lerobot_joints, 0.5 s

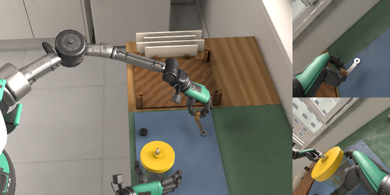R joints 45 20 -68 97 -26 -35 149, 548 142 72, 31 91 -25, 94 -33 -1, 96, tips 15 -24 116, 21 118 117, 4 118 118, -13 118 115, -28 115 95. L joints 111 44 -122 60 106 -35 7, 711 346 90, 1 -1 -100, -99 11 -1, 13, tips 15 -32 124, 24 -60 125, 6 -60 125, -10 -40 59, -21 -40 54. Torso joints 193. Base. Camera 469 -512 1146, 4 67 -74, 100 -7 -1
{"right_j1.pos": 45.1, "right_j2.pos": 20.4, "right_j3.pos": -68.2, "right_j4.pos": 97.3, "right_j5.pos": -26.0, "right_j6.pos": -35.1, "right_j7.pos": 149.4, "right_grip.pos": 100, "right_thumb_x.pos": 15.3, "right_thumb_y.pos": -24.1, "right_thumb_z.pos": 116.0, "right_index_x.pos": 20.6, "right_index_y.pos": 118.2, "right_index_z.pos": 116.7, "right_middle_x.pos": 4.1, "right_middle_y.pos": 118.4, "right_middle_z.pos": 118.0, "right_ring_x.pos": -12.6, "right_ring_y.pos": 118.2, "right_ring_z.pos": 114.6, "right_little_x.pos": -27.7, "right_little_y.pos": 114.5, "right_little_z.pos": 94.6, "left_j1.pos": 111.2, "left_j2.pos": 43.9, "left_j3.pos": -122.2, "left_j4.pos": 59.7, "left_j5.pos": 106.0, "left_j6.pos": -35.3, "left_j7.pos": 7.1, "left_grip.pos": 14, "left_thumb_x.pos": 15.4, "left_thumb_y.pos": -31.8, "left_thumb_z.pos": 123.9, "left_index_x.pos": 24.2, "left_index_y.pos": -59.9, "left_index_z.pos": 125.0, "left_middle_x.pos": 6.2, "left_middle_y.pos": -60.3, "left_middle_z.pos": 125.0, "left_ring_x.pos": -9.9, "left_ring_y.pos": -39.9, "left_ring_z.pos": 59.4, "left_little_x.pos": -21.4, "left_little_y.pos": -39.9, "left_little_z.pos": 54.2, "t1.pos": 193.1, "forward.pos": 0.0, "left.pos": 0.0, "turn_left.pos": 0.0}

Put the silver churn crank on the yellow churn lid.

{"right_j1.pos": 45.1, "right_j2.pos": 20.4, "right_j3.pos": -68.2, "right_j4.pos": 97.5, "right_j5.pos": -25.9, "right_j6.pos": -35.2, "right_j7.pos": 149.3, "right_grip.pos": 100, "right_thumb_x.pos": 14.7, "right_thumb_y.pos": -24.4, "right_thumb_z.pos": 115.5, "right_index_x.pos": 20.5, "right_index_y.pos": 118.3, "right_index_z.pos": 116.7, "right_middle_x.pos": 4.2, "right_middle_y.pos": 117.8, "right_middle_z.pos": 117.5, "right_ring_x.pos": -12.6, "right_ring_y.pos": 118.1, "right_ring_z.pos": 114.6, "right_little_x.pos": -27.9, "right_little_y.pos": 116.0, "right_little_z.pos": 94.0, "left_j1.pos": 125.4, "left_j2.pos": 52.2, "left_j3.pos": -123.8, "left_j4.pos": 90.7, "left_j5.pos": 70.7, "left_j6.pos": -56.4, "left_j7.pos": 66.7, "left_grip.pos": 0, "left_thumb_x.pos": 16.4, "left_thumb_y.pos": -42.9, "left_thumb_z.pos": 120.8, "left_index_x.pos": 23.2, "left_index_y.pos": -54.9, "left_index_z.pos": 123.8, "left_middle_x.pos": 6.0, "left_middle_y.pos": -54.7, "left_middle_z.pos": 122.9, "left_ring_x.pos": -9.9, "left_ring_y.pos": -40.9, "left_ring_z.pos": 57.0, "left_little_x.pos": -21.7, "left_little_y.pos": -41.7, "left_little_z.pos": 50.9, "t1.pos": 192.4, "forward.pos": -0.1, "left.pos": 0.0, "turn_left.pos": 0.0}
